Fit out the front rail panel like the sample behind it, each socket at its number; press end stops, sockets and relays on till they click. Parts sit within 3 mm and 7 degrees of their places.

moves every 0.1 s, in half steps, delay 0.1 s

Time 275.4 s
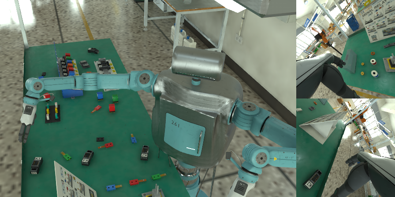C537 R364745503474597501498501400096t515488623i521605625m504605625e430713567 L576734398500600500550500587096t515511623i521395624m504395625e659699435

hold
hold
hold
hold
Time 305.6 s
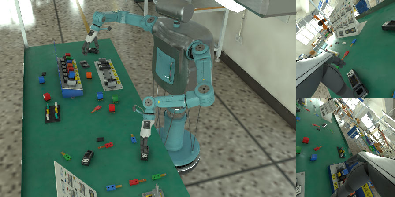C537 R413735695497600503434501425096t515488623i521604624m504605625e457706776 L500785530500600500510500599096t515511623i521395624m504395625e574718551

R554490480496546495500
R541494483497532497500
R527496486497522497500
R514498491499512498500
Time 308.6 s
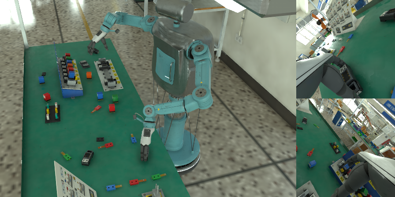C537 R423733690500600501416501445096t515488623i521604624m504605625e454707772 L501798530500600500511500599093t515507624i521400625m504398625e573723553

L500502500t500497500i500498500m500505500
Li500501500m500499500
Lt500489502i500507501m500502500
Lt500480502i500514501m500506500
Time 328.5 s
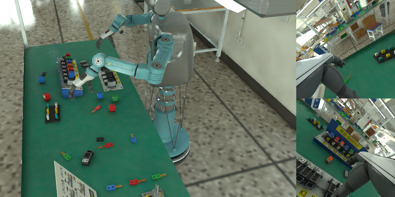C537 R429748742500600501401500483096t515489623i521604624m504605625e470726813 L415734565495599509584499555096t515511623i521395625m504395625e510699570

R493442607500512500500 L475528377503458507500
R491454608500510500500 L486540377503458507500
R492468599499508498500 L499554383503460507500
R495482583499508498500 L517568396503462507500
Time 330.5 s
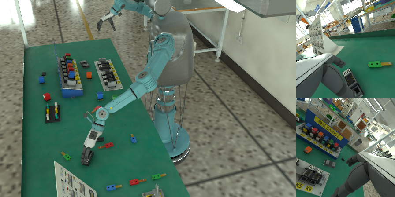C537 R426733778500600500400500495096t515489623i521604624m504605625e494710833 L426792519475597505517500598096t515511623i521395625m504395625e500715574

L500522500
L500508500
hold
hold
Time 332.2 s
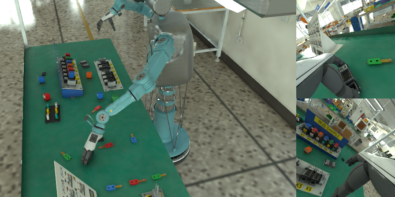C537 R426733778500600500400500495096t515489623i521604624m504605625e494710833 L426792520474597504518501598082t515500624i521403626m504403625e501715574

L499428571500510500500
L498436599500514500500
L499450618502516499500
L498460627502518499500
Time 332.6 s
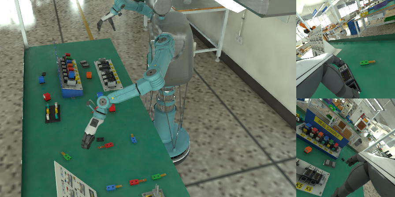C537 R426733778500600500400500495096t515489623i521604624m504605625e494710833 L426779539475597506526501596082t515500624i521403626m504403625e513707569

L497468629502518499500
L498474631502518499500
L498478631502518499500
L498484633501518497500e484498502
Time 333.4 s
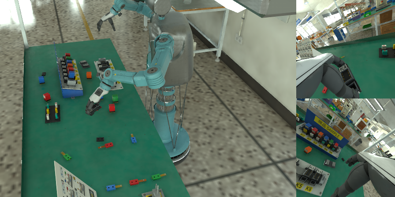C537 R426733778500600500400500495096t515489623i521604624m504605625e494710833 L426770590477597512549501587082t515500624i521403626m504403625e511706569

L498494633501520497500
L498494633500520500500
L498498631500520500500
L498498631502520499500
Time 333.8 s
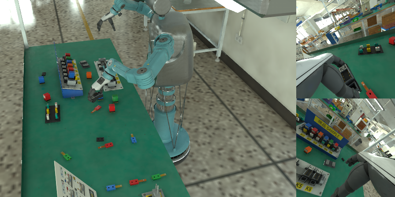C537 R426733778500600500400500495096t515489623i521604624m504605625e494709833 L426769622480597515563501578082t516500624i521404626m504403625e494711576

L498500631502520499500
L498500633502520499500e414520566
L500502632500520500500e415518575
L500504630500520500500e422520583
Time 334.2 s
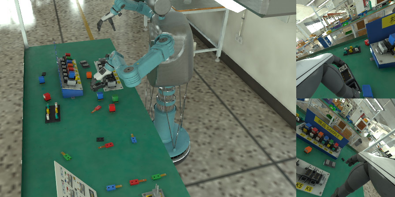C537 R426733778500600500400500495096t515489623i521604624m504605625e494710833 L425769650482597518573501568082t516500624i521404626m504403625e476716590

L500508630500520500500e429522591
L498508631500520500500e436520597
L498508631502520499500e446520601
L498510631502518499500e454518605
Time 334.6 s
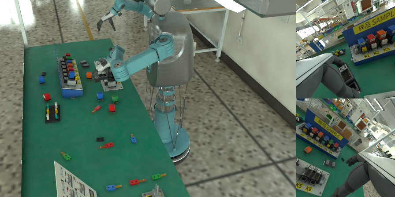C537 R426733779500600500400500495096t515489623i521604624m504605625e494709833 L425771678486597521582500557082t516500624i521404626m504403625e462720610

L499514629500518500500e463516608
L499518629500518500500e472514609
L499520629503518501500e483514609
L499524629503518501500e492516610
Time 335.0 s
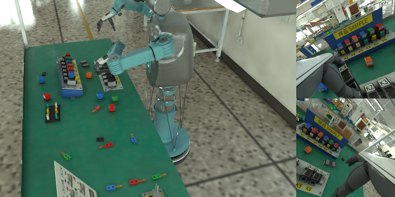C537 R426733779500600500400500495096t515489623i521604624m504605625e494709833 L425774706489597522589500546082t516500624i521404626m504403625e456723634

L498532627501516502500e503522610
L499540624500516500500e519540608
L500548609502514499500t500475499e535556594
L500554585503512501500e538552573
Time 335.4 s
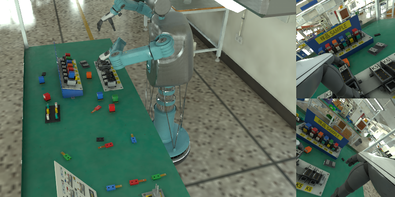C537 R426733779500600500400500495096t515489623i521604624m504605625e494709833 L425782732492597523594499535082t516500624i521404626m504403625e460731657

L499554554501510502500e535546549
L498548524501506502500e527538522
L498534505
L499516498
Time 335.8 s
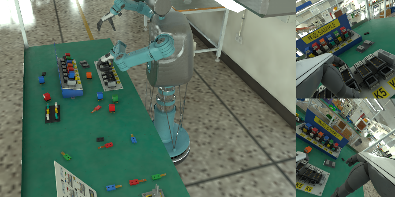C537 R426733778500600500400500495096t515489623i521604624m504605625e494709833 L425792739492597524595500531081t516500624i521404626m504403625e465738664

hold
hold
hold
L500500500503500501500
L501500502505500502500
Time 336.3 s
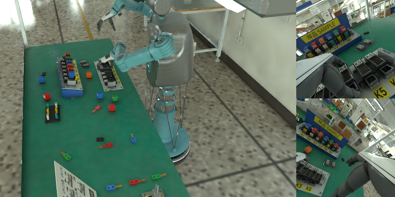C537 R426733779500600500400500495096t515489623i521604624m504605625e494709833 L425793739492597525595500531081t515500624i521404626m504403625e466739663

L501500502507502502500
L501498504510502503500t501476500i500514501m500509500
L501504502
L501516502
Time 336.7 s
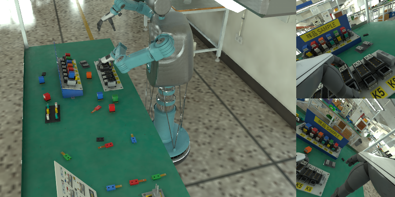C537 R426733778500600500400500495096t515489623i521604624m504605625e494709833 L425793740490595530595500530081t515500624i521404626m504403625e466740661

L500524500
L500520500
L500514500
L500516500
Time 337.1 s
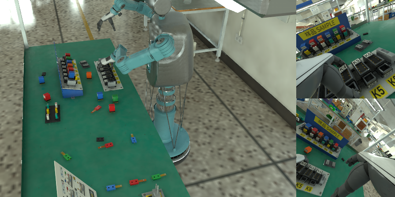C537 R426733778500600500400500495096t515489623i521604624m504605625e494709833 L425796740490595530595500530082t515500624i521404625m504403625e467741661

L501518502500500500500
L500520500
L502524499
L501526497499500498500
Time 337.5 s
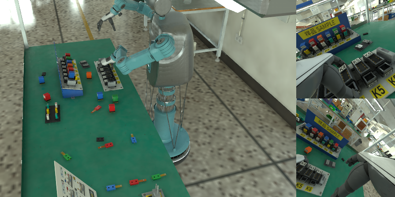C537 R426733778500600500400500495096t515489623i521604624m504605625e494709833 L426797740490595531595500530082t515500624i521404625m504403625e467742661

L501528497
hold
hold
hold
L501510497t499482500i499511501m500507500
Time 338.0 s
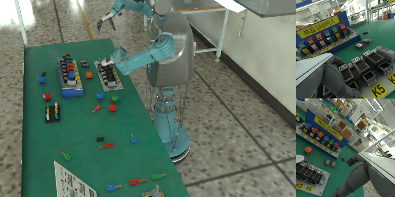C537 R426733778500600500400500495096t515489623i521604624m504605625e494709833 L426798740491594532596500529082t517501624i522404625m504403625e467743661

L501502497t500494501i500504501m500502501
Lt500501500i500499500m500499500
Lt500501500i500499500m500499500
Lt500502500i500498500m500498500
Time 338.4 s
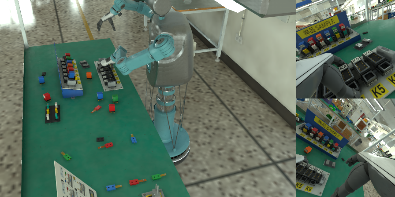C537 R426733779500600500400500495096t515489623i521604624m504605625e494709833 L426798740491595531596499530086t517503624i522402625m504402625e467743661

Lt500502500i500498500m500498500
Lt499507500i500495500m500494500
Lt499509499i499494499m500493500
Lt499506499m500495500
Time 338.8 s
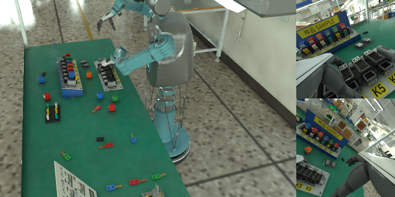C537 R426733778500600500400500495096t515489623i521604624m504605625e494709833 L426798739491595531595500530096t516509624i522396625m504396625e468743661

Lt499502499
L500498500t499496501i500501500m500501500
L500484500t499490501i500507501m500507500
L500466500t499485501i500510501m500512500
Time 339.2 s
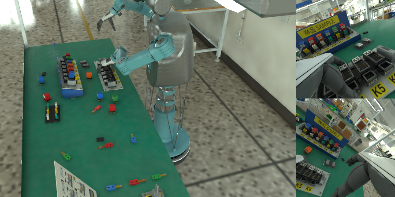C537 R426733778500600500400500495096t515489623i521604624m504605625e494709833 L426797739491595531595500530096t515508624i521398625m504396625e467742660

L506442498t500486500i500498499m500512500
L514420493497500499500t500489500m500512500e478470487
L534414472495502498500t500488500m500498500e475470473
L554420450493502498500t500485500m500494500e479478455
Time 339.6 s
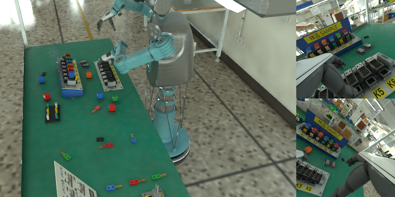C537 R426733779500600500400500495096t515489623i521604624m504605625e494709833 L428784738491595530595500530075t515494624i521398625m504409625e465739659

L559438423493500498500t500491500i500501501m500498500e485488437
L553454403492500496500t500491499i500511502m500509499e490494423
L536470390490502497500t500501500i500506501m500503500e494494410
L513484382490502497500t500499500i500509500m500505500e500492397
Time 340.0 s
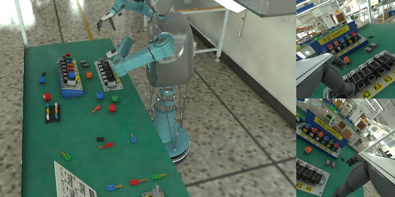C537 R426733779500600500400500495096t515489623i521604624m504605625e494709833 L440771718492597525596500528058t515481624i521404626m504410625e461736641

L489494380490500497500t500499500i500508499m500508500e508486390
L472500380490500495500t500499500i500509499m500512500e516480389
L455504386490500495500t500499500i500510499m500512500e520474394
L444508391492502496500t500499500i500512500m500511500e525470401
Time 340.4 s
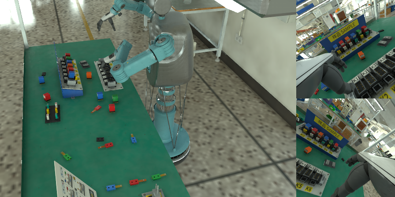C537 R426733778500600500400500495096t515489623i521604624m504605625e494709833 L436771696494598519596500528050t515481624i521413625m504418625e463733624

L434510397492502496500i500513500m500505500
L427510401490500497500t500498500i500510500m500504500
L420510406491500499500i500505500m500502500
L418514411491502499500t500495499i500503499m500503499
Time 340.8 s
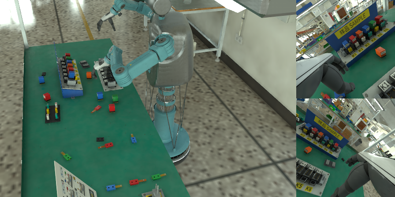C537 R426733778500600500400500495096t515489623i521604624m504605625e494710833 L420773672497599513596500527038t515480624i521427625m504427625e469726602

L414514413491502499500t500501500i500499500m500501500e512476470
L411514416493500498500t500497500i500502500m500501500e506476481
L408514419493500498500t501489498i500508499m500503499
L409516421493500498500t500501500i500499500m500499500
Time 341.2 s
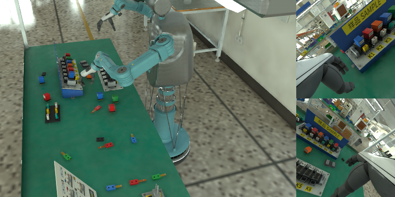C537 R426733779500600500400500495096t515489623i521604624m504605625e494709833 L401776653499600507597499526032t515476624i521429625m504429625e471722598

L406518424494502500500i500498501m500499501
L404518427492502501500t499507501i500496501m500498501
L414518436
L426518444494500500500
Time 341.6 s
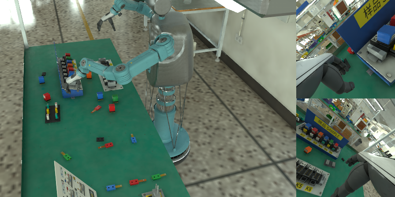C537 R426733778500600500400500495096t515489623i521604624m504605625e494709833 L382780638500600502597500525036t515478624i521428625m504428625e467721603

L445516456
L464514471
L482510485e492496514
L494504496498500501500
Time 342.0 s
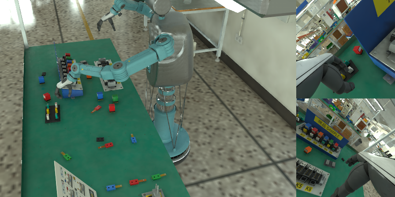C537 R426733778500600500400500495096t515489623i521604624m504605625e494709833 L373783631500600501597500525036t515479624i521428625m504428625e464721609

hold
L500502500
hold
B501501500
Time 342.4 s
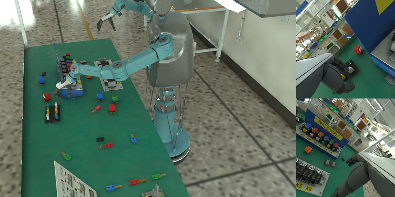C537 R426733778500600500400500495096t515489623i521604624m504605625e494709833 L373783630500600500597500525036t515479624i521428625m504428625e463721609

B509508500
B521517500
B532526499
B538531499
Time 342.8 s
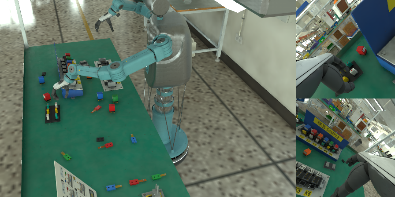C537 R419733772500600500400500495096t515489623i521604624m504605625e487709826 L365783624500600500597500525036t515479624i521428625m504428625e456721602

B539532499
B534528499
B524520500
B511509500
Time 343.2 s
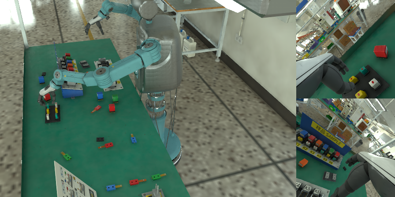C537 R404733758500600500400500495096t515489623i521604624m504605625e472709813 L350784610500600500597500525036t515479624i521428625m504428625e441721589

hold
hold
hold
hold
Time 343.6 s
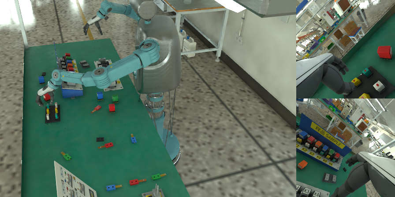C537 R404733759500600500400500495096t515489623i521604624m504605625e472709813 L350783611500600500597500525036t515479624i521428625m504428625e441721589

hold
hold
hold
hold
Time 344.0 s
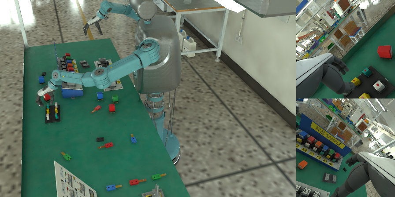C537 R404733759500600500400500495096t515489623i521604624m504605625e472709813 L350783611500600500597500525036t515479624i521428625m504428625e441721589

L499520498
L500538500
L501548502
L500544500500498500500
